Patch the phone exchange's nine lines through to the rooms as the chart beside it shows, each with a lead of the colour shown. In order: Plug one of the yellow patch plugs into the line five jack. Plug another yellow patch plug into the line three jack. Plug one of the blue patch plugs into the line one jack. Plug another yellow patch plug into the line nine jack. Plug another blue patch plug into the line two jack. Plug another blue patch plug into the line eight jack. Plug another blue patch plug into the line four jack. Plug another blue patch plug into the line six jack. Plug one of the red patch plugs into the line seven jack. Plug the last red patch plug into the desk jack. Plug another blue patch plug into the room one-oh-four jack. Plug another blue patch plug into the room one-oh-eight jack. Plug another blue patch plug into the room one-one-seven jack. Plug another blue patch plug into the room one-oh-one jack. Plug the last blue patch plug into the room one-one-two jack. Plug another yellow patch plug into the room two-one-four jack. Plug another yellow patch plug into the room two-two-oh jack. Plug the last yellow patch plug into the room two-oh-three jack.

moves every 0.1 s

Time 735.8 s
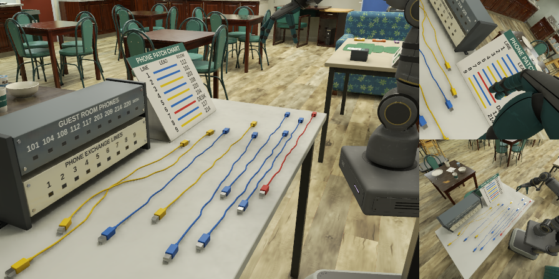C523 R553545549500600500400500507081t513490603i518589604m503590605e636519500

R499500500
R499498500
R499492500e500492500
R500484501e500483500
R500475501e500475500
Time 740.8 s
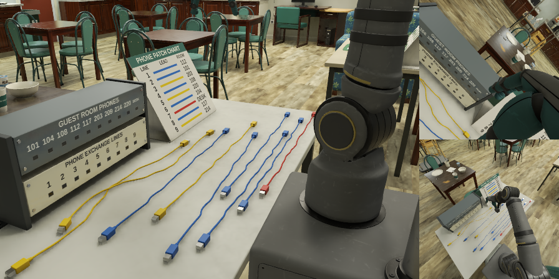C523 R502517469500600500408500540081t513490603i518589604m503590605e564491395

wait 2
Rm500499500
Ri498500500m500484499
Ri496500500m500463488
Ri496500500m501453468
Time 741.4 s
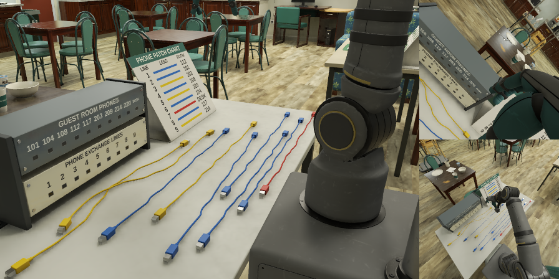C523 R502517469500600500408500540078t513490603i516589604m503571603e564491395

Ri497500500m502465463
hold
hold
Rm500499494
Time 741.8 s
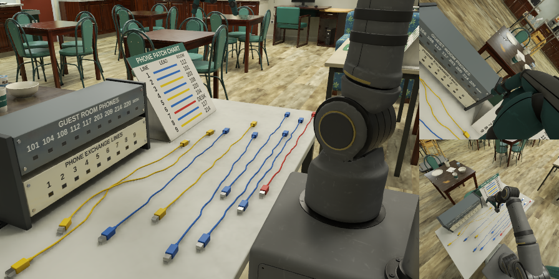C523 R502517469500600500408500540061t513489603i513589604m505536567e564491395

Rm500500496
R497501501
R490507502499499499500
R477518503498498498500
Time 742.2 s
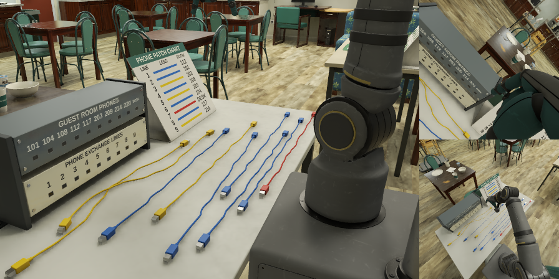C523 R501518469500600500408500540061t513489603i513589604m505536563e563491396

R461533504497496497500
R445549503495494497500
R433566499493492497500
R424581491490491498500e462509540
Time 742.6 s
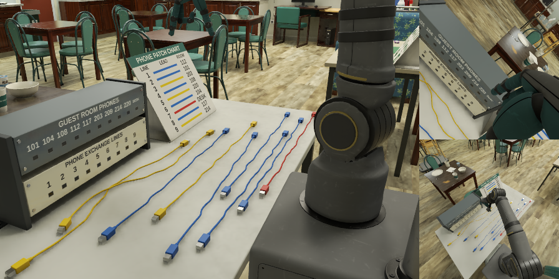C523 R486532469504600495406506534061t513489603i513589604m505536563e556491403

R420593481487490500500e460515546
R420599469483491502500e462521552
R424599456479492505500e464527554
R429592445476495508500e468533554
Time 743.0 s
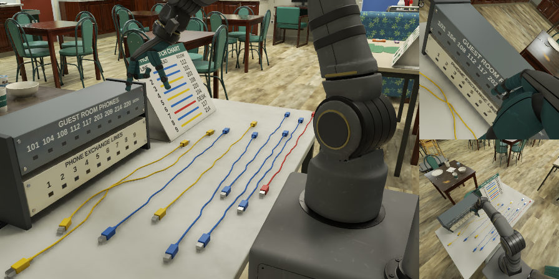C523 R460563461506597478403511522061t513489603i513589604m505536563e542497419

R437579438475497511500e474537552
R445562436474500512500e480539548
R453544439475502512500e485539542
R461528446477504511500e490536536
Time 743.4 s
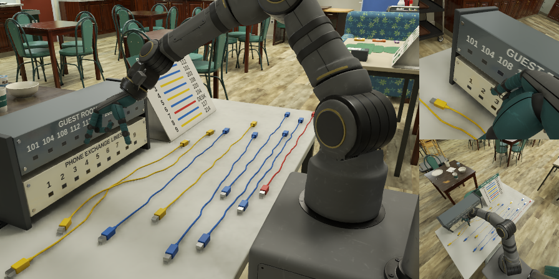C523 R441586439497588452402506518061t513489603i513589604m505536563e534510435

R469516456480505510500e494532529
R477507468484505508500e497525522
R485502480489503505500e499518515
R492500489494502503500
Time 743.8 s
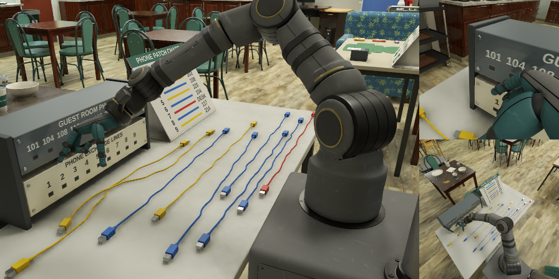C523 R432589427487576436402501522061t513489603i513589604m505536563e532518443

hold
hold
hold
hold
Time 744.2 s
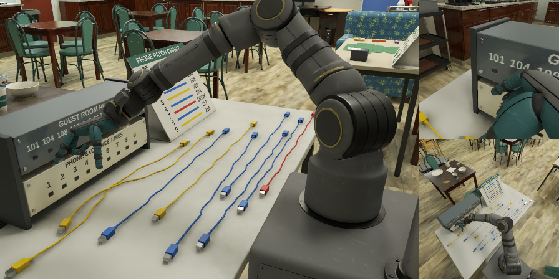C523 R431589425485574435403500522061t513489603i513589604m505536563e532520444

R498505502t500505501i500496501
R495512503t500510501i500490501
R490523505t500512501i500488501
R487531506t500513500i500487500
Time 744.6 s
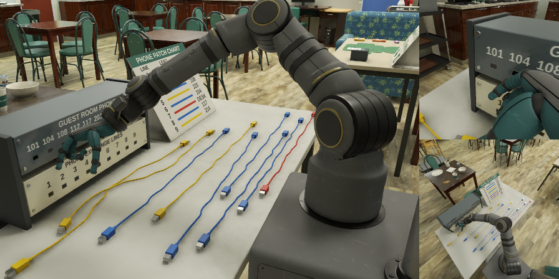C523 R429594426485574435403500522044t513500605i513577605m505536563e531522445

R487536506t500512500i500487500
R489536506t500512500i500488500
R492531504t500502500i500499500
R496524503t500509499i500492499m500500498
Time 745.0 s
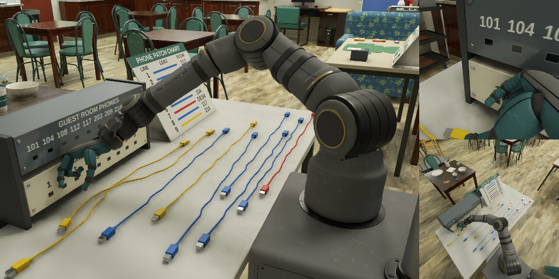C523 R425605428485574434402500522028t513511605i513567605m505536563e526532447

R498515501t499500500i500498500m500500499
Rt500503500i500495500
R500502500t500501500i500500501m500500501
Rt501513498i501488498m500500499
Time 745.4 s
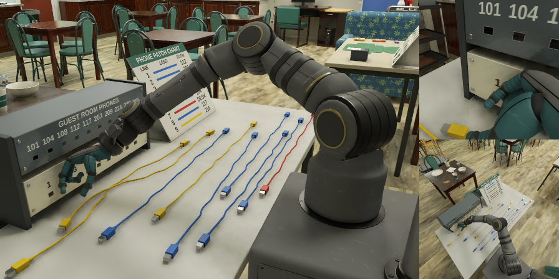C523 R425608428485574435403500522022t513515604i513562606m505536562e525535448

Rt500501500i500499500m500500501
Rt500504500i500496499m500501500
Rt499497501i499504501m500500501
R500500499t500499500
R498503495
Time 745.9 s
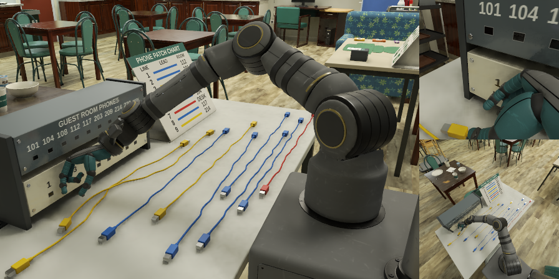C523 R425608428485574435403500522018t513518604i513560605m505536563e525535448

R496507489i500501500
R494512482500500501500
R492517478
R494519481
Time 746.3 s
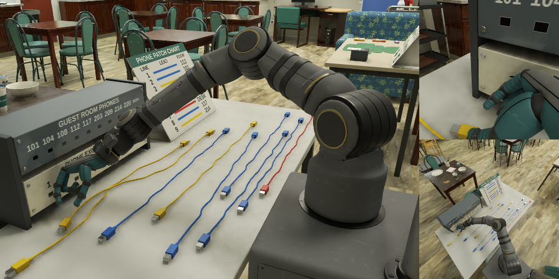C523 R423612422485574435403499522018t513518604i513561605m505536563e523537448

R496517488
R498512495
R499506498
hold
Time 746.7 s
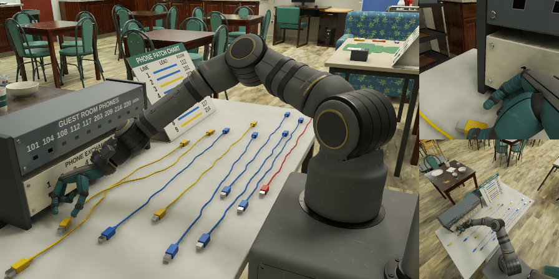C523 R422616420485574435403499522018t513518604i513561605m505536563e521541448

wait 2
R500501499
R501502499500500499500
R501504498
R501505499
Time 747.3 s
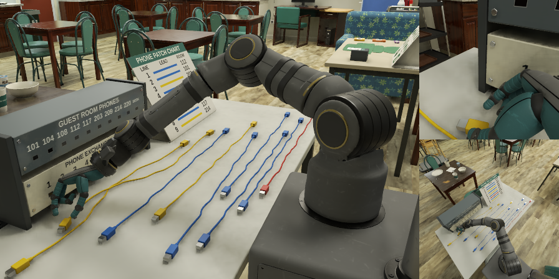C523 R422617420485574435403500522018t513518604i513561605m505536563e521541447

R500505500
R500505501
R500505501
R500505500
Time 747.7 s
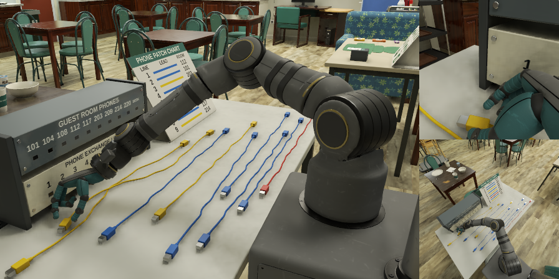C523 R422619419485574435403500522018t513518604i513561605m505536563e520542448

R500505500
R500505500
R500505500
R501505501
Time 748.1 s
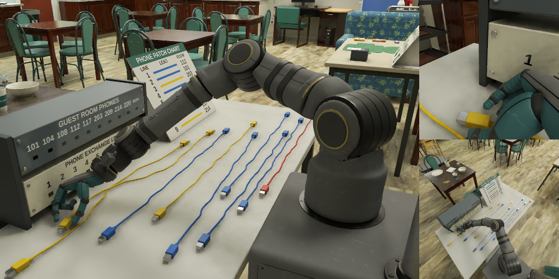C523 R422620419485574435403500522018t513518604i513561605m505536563e520544448

R501505500
R500505501
R500505500
R500505500
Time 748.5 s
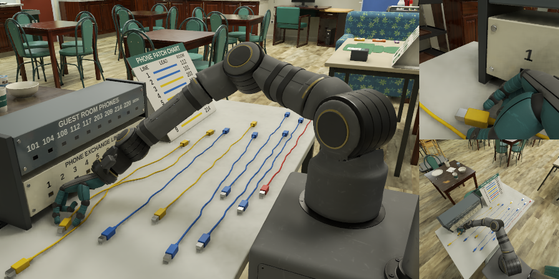C523 R422622420485574435403500522019t514517604i513561605m505536563e520545448

R500499500
Rt498500501
Rt497500501
hold
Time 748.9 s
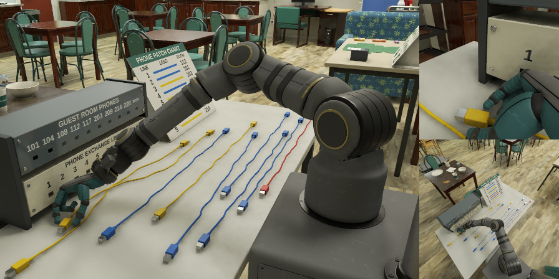C523 R422621420485574435403500522019t513517605i513561605m505536563e520545448

hold
hold
R499500499t499507500i500495500
R498499499
Rt500507499i500495500
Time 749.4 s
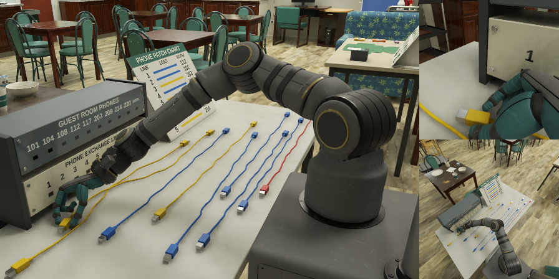C523 R422621419485574435403500522011t512523605i513557605m505536563e520545448

Rt501507499i500495500
Ri500495500
Rt500504500i500494500
Rt500499500i500498499
